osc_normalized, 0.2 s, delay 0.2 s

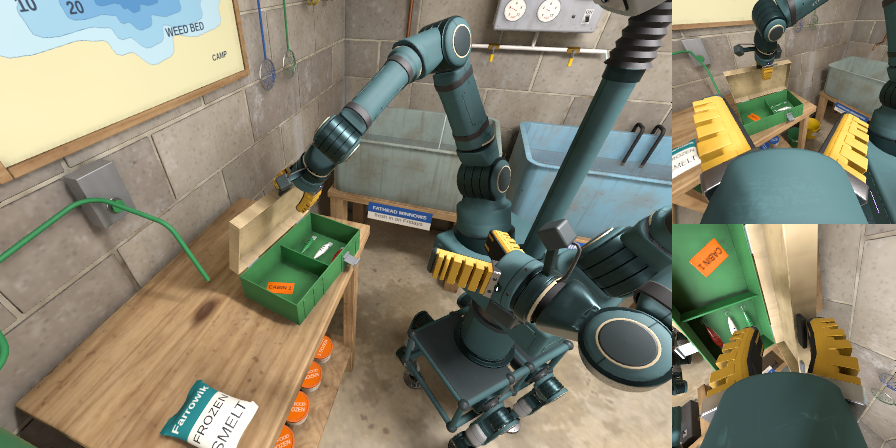R 585 -247 244, 35 -50 -79, 46 -65 61, 49. L 447 121 332, 13 -99 -7, -98 -11 -19, 87. Camera 742 350 639, -32 -72 -62, -91 42 -1

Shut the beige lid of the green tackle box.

[-0.090, 0.135, -0.193, -0.111, -0.068, -0.011, -0.10, 0.000, 0.000, 0.000, 0.000, 0.000, 0.000, -1.00]
